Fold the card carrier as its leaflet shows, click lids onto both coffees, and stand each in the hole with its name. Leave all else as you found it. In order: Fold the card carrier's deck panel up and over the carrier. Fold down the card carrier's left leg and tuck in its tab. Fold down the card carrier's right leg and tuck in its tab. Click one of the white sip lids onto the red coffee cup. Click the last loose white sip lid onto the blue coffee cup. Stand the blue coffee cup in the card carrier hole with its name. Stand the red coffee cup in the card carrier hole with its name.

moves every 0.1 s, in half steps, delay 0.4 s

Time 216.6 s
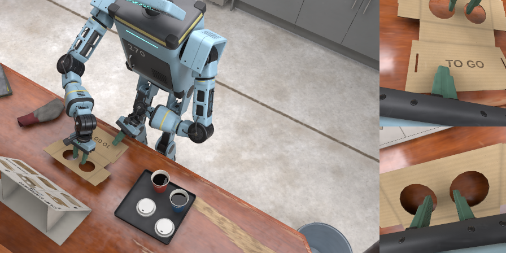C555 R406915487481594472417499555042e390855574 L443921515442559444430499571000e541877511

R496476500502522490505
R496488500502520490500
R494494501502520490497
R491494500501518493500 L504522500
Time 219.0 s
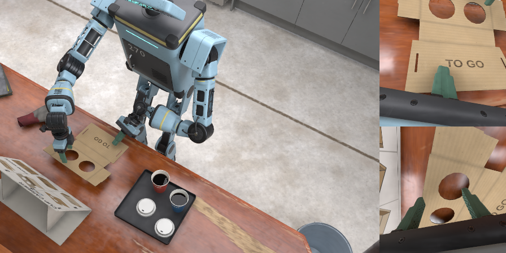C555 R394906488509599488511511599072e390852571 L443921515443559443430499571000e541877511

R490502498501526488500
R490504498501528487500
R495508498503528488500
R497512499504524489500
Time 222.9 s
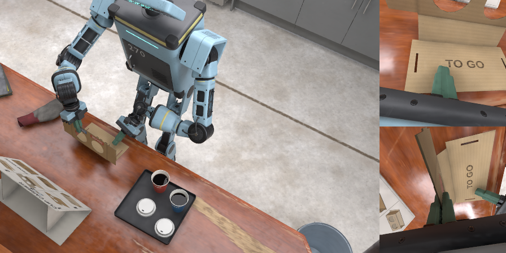C555 R406891511517596476555511583002e382866594 L443921515443559444430499571000e541877511

R511508524466500522500 L506522499
R510508522464500523500
R510510522464500523500
R510512522466500522500 L504522500
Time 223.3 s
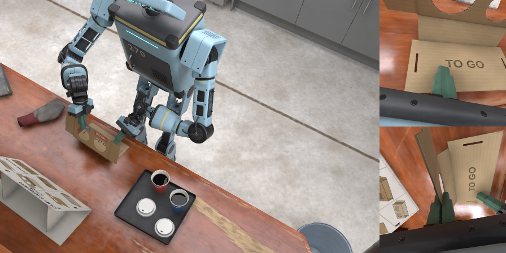C555 R410892516504590458552534578002e381871605 L443921515443559444430499571000e541877511

R509514520468500521500
R506518519468500521500
R506520519468500521500
R506522519468500521500
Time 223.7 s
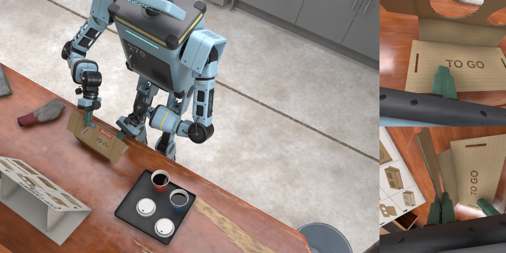C555 R413894522491578438544559567002e383876620 L443921515443559444430499571000e541877511

R505524517470500520500
R505524515470500520500
R505524515471500519500
R500518511483498512500
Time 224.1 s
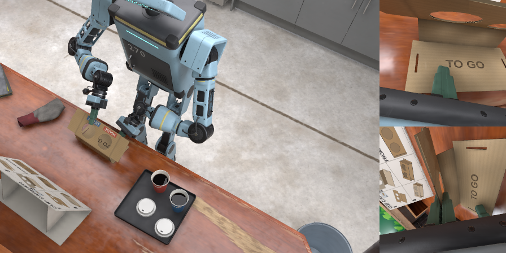C555 R416898526481559421534579551002e388880634 L443921515442559444430499571000e541877511

hold
R493504499500500500500
hold
hold
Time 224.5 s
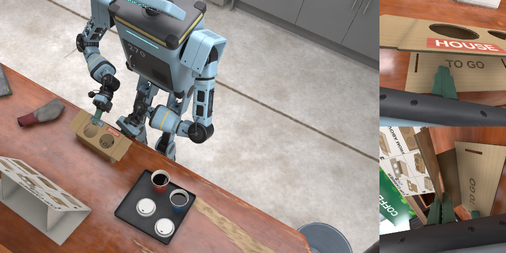C555 R419903530474535410521593531002e395882646 L443921515442559444430499571000e541877511

L519502518
L531480536506498493514
L531454535508498492508
L527438521510496489511
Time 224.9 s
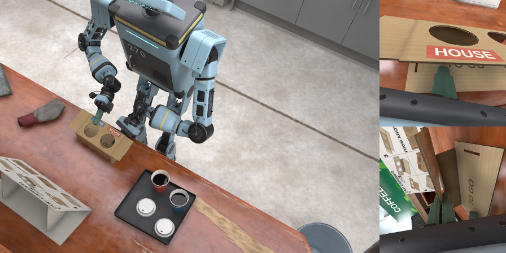C555 R419903530473533410519594529002e396883647 L443921515443559444430499571000e541877511

L528430505516494482500
L527424497523492477513
L525424491524490476500
L522432490523490477509
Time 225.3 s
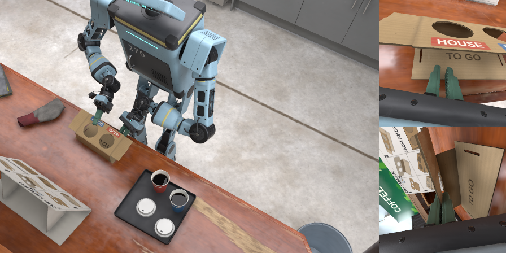C555 R418903530473533409519594528002e396883647 L448916521445563445429500571006e543877511

L515452485522492475500
L506476475522492475508
L495502463524492474500
L485522456526492475507
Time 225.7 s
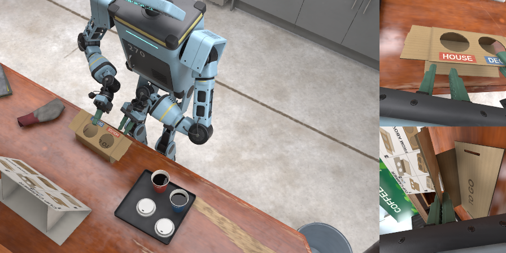C555 R418903530473533410519594529002e396882647 L453900521458577453425500567026e539874507

L482532454524492476500e471482484
L480534454523492477508e468468473
L480532454523492477500e465456465
L481530458521492478500e463454466
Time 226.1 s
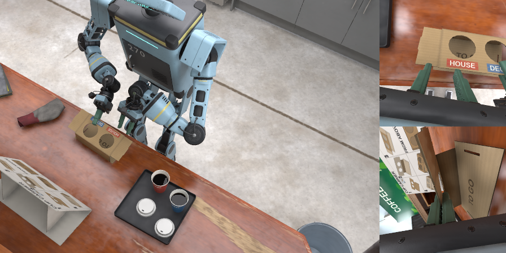C555 R418904530473533409519594528002e396882647 L455894516476590464422504563043e533871504

L489518476513496485500e478472479
L497506493505498496500
hold
hold
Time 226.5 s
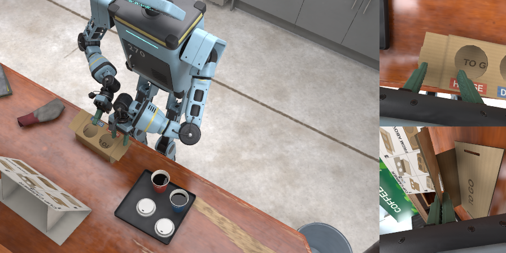C555 R418904530473533409519594528002e396882647 L451901506495598480419507558058e526865499

hold
hold
L491516495496502502503
L484528494495502504495
